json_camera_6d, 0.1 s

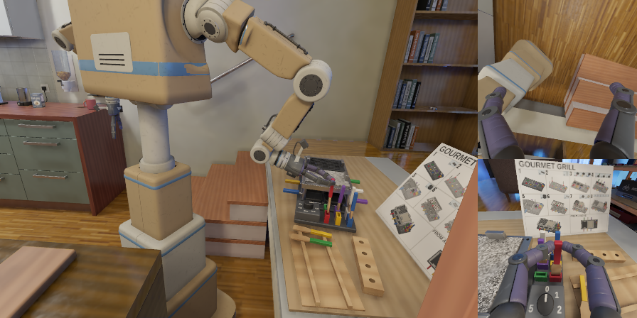R 290 68 800, 91 40 -12, -26 32 -91, 7, tips 0 -11 145, 0 13 146. L -592 -127 1240, -3 93 36, -25 -35 90, 126, tips 0 90 136, 0 -90 137. Base. Camera 515, 3 -94 -35
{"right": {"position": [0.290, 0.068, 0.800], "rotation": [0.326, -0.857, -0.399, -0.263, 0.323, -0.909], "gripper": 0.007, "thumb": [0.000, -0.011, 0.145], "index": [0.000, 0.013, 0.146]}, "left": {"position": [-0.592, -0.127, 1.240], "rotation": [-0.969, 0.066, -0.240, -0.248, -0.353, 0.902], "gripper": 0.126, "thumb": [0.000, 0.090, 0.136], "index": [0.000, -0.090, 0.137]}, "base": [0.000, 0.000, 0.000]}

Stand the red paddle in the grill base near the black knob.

{"right": {"position": [0.289, 0.074, 0.803], "rotation": [0.327, -0.857, -0.399, -0.262, 0.323, -0.909], "gripper": 0.000, "thumb": [0.000, 0.009, 0.135], "index": [0.000, -0.017, 0.129]}, "left": {"position": [-0.592, -0.127, 1.240], "rotation": [-0.968, 0.066, -0.240, -0.248, -0.354, 0.902], "gripper": 0.126, "thumb": [0.000, 0.090, 0.136], "index": [0.000, -0.089, 0.136]}, "base": [0.000, 0.000, 0.000]}
